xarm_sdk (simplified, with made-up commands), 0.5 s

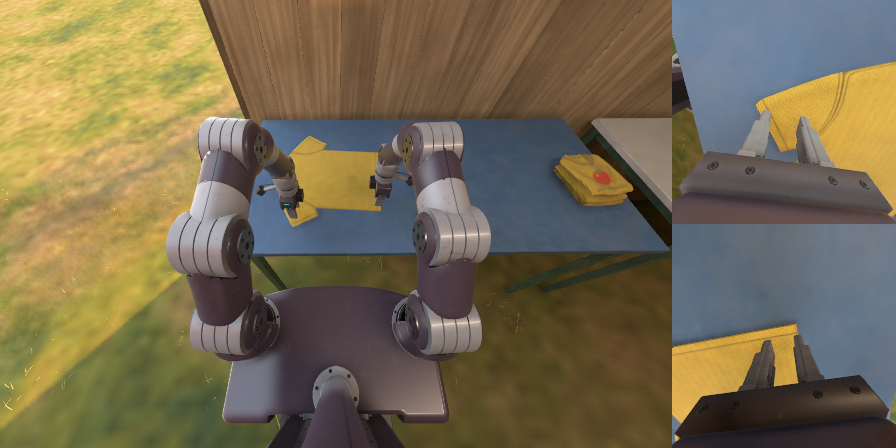R 525 -164 49, 0 0 -100, -100 7 0, 29. L 473 156 50, 0 0 -100, 100 -7 0, 38. Base. Head 0 60. Camera 10 0 753, 50 0 -87, 0 -100 0
right.set_servo_cartesian([525.0, -163.9, 49.4, 179.7, 0.0, -94.0])
right.set_gripper_position(261)
left.set_servo_cartesian([473.4, 156.2, 49.7, 179.8, 0.2, 86.2])
left.set_gripper_position(341)
base.move(0.0, 0.0, 0.0)
head.move(0.0, 60.0)

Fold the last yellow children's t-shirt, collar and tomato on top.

right.set_servo_cartesian([525.2, -163.9, 26.0, 179.7, 0.0, -94.1])
left.set_servo_cartesian([470.7, 158.3, 26.6, 179.8, 0.2, 86.2])
base.move(0.1, 0.0, 0.0)
